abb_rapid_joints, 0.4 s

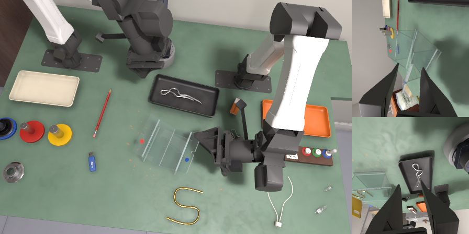R joints 74 -9 111 56 90 -9, 144 -30 991, 10 36 -93, -99 14 -6, 40. L joints 0 11 120 47 28 -5, 318 153 950, 2 -88 -47, 13 47 -87, 45. Camera 542 66 1619, -39 2 -92, -10 99 6
T_ROB_R: MoveAbsJ [74.1,-8.9,110.9,56.0,90.1,-8.6], vmax, fine, tool0;
T_ROB_R: g_MoveTo 40.0;
T_ROB_L: MoveAbsJ [-0.3,10.8,120.0,46.8,28.3,-5.3], vmax, fine, tool0;
T_ROB_L: g_MoveTo 44.8;

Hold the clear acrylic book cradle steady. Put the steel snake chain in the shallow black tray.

T_ROB_L: MoveAbsJ [-10.2,8.8,117.2,57.8,28.3,-11.2], vmax, fine, tool0;
